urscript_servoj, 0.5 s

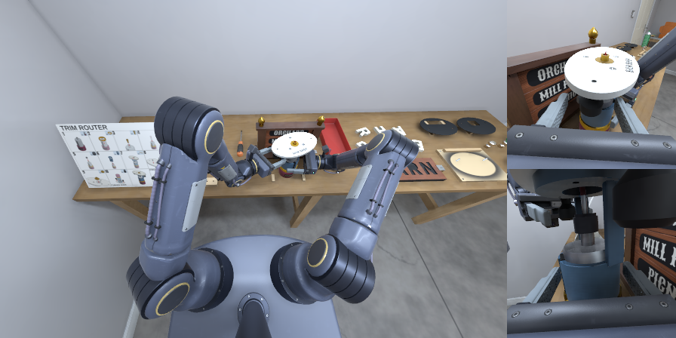R joints 30 64 -3 79 60 89 30, 503 -197 87, 12 99 -3, 99 -12 0, 94. L joints -42 56 -24 118 146 62 11, 478 -127 168, 53 -81 -24, -84 -55 0, 70. Torso joints 586. Base. Head -3 56. Camera 44 -6 728, 55 -3 -83, -6 -100 0
servoj([0.5322, 1.1089, -0.0579, 1.3796, 1.0385, 1.5485, 0.5158]) # right
rq_move(37) # right
servoj([-0.7313, 0.9748, -0.4107, 2.0595, 2.5430, 1.0797, 0.1965]) # left
rq_move(92) # left
set_torso([0.586])
set_base([0.000, 0.000, 0.0000])
set_head([-0.0560, 0.9825])

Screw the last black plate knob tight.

servoj([0.5458, 1.1050, -0.0640, 1.3637, 1.0295, 1.5682, 0.5237]) # right
rq_move(14) # right
servoj([-0.7413, 0.9593, -0.4294, 2.0896, 2.5365, 1.0965, 0.2000]) # left
set_base([0.000, 0.000, 0.0003])
